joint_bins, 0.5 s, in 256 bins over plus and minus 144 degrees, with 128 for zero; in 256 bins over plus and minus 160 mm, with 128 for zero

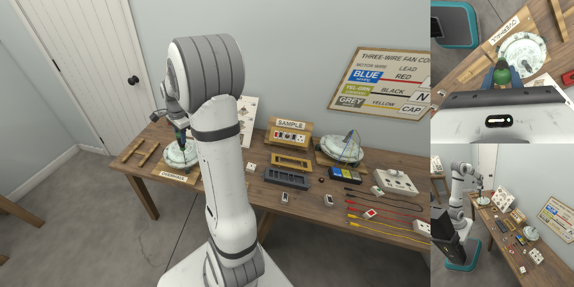R joints 11 16 106 0 57 -107, 535 -93 222, 1 0 -100, 99 11 1, 31. Torso joints 467. Base. Head -35 43. Camera -9 103 706, 60 -42 -68, -57 -82 0

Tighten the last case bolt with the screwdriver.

128 128 128 128 128 185 50 128 128 128 128 128 128
